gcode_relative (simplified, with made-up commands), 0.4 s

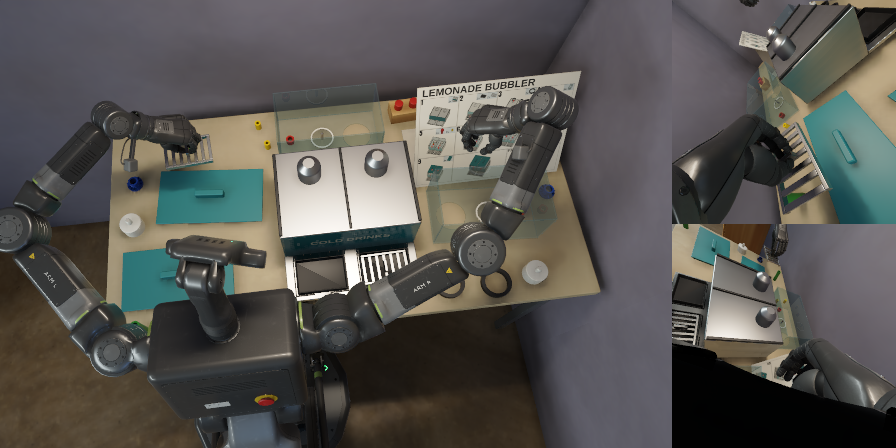R 440 -592 302, -4 -6 -100, 57 82 -7, 14, tips 15 32 124, 21 61 125, 4 62 125, -13 62 121, -28 64 109. L 594 101 173, 15 -3 -99, -7 100 -4, 4, tips 16 -38 123, 21 -57 125, 4 -57 125, -12 -53 122, -28 -55 109. Base. Camera -109 -192 1343, 36 -5 -93, -12 -99 1

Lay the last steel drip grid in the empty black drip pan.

T1 G91 G1 X0.0 Y0.0 Z0.0 A0.0 B0.0 C0.0 S14.3
T2 G91 G1 X-51.8 Y-66.0 Z35.3 A1.5 B-1.1 C-2.2 S0.0
